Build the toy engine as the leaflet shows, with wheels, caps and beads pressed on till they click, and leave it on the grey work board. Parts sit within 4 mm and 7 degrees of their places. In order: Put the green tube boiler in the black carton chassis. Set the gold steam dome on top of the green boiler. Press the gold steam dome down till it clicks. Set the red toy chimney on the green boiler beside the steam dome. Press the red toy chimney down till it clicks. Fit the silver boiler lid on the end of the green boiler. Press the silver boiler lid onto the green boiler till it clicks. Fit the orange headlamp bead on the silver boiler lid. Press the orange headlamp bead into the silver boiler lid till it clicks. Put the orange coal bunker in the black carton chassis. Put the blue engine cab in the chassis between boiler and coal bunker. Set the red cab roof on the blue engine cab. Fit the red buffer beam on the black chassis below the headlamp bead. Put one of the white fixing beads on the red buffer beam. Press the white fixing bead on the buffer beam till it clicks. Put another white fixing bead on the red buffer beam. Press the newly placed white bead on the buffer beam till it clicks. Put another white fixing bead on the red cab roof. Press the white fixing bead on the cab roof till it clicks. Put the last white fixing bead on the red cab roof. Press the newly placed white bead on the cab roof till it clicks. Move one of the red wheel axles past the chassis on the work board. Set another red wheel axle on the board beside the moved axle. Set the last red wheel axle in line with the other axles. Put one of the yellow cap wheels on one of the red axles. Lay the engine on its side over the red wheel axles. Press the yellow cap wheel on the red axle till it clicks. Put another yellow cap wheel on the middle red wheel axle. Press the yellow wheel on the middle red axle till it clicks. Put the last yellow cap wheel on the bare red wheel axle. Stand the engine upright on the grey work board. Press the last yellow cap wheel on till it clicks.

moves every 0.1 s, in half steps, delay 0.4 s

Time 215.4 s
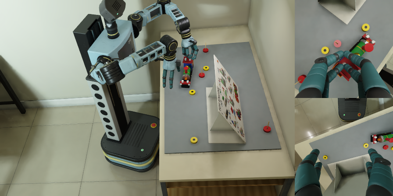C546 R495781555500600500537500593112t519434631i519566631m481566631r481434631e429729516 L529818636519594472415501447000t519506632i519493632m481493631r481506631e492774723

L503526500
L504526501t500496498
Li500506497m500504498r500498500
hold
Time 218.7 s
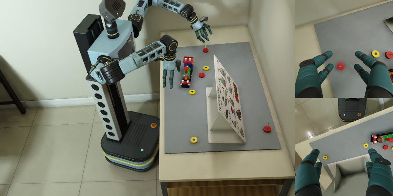C546 R496781555500600500537500593112t519434631i519566631m481566631r481434631e430729516 L559821687556579474459500409053t519534631i519465631m481466631r481535631e463766740

L497516498
L497506498
hold
hold
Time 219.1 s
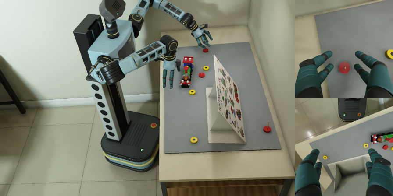C546 R496781555500600500537500593112t519434631i519566631m481566631r481434631e430729516 L561836690560577476464500407053t519534631i519465631m481466631r481535631e465767739

hold
hold
hold
L497506498
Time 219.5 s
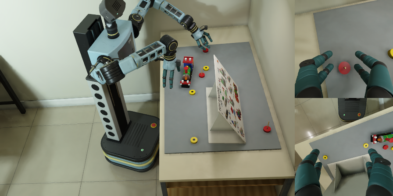C546 R496781555500600500537500593112t519434631i519566631m481566631r481434631e430729516 L560838690560577477464500407053t519534631i519465631m481466631r481535631e466767739

L495516496501498498500
L494532498
L494542498t500494500i500506500m500506500r500494500
L496538499t500488500i500512500m500512500r500488500
L497528500t500488500i500512500m500512500r500488500
Lt500489500i500512500m500512500r500488500
Lt500497499i500505499m500505499r500495499
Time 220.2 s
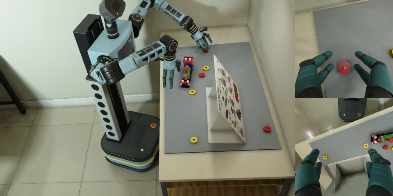C546 R496781555500600500537500593112t519434631i519566631m481566631r481434631e430729516 L560841689560577477465500406053t519534631i519465631m481466631r481535631e467768739

Lt500497498i500507497m500510497r500491497
L498502499t500496497i500509496m500514495r500487495
hold
Lt500497499r500487496
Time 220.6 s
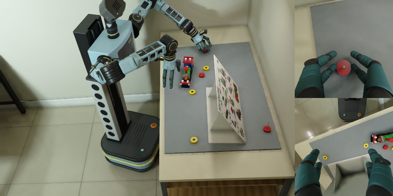C546 R496781555500600500537500593112t519434631i519566631m481566631r481434631e430729516 L560846690561576477465500406029t519522631i519477631m481475632r481525632e469769738

hold
Li500501500
hold
hold
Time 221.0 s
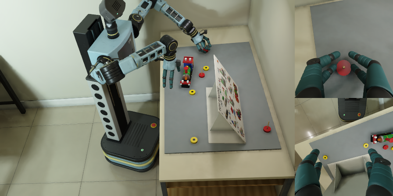C546 R496781555500600500537500593112t519434631i519566631m481566631r481434631e430729516 L560846689561576477465500406016t519517629i519485628m481475631r481524631e469769738

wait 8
L498492499
L497482498
L498456493499504504500
L498430486497512508500
L495408464496522512500
L492400437495532516500
L488408403494538518500
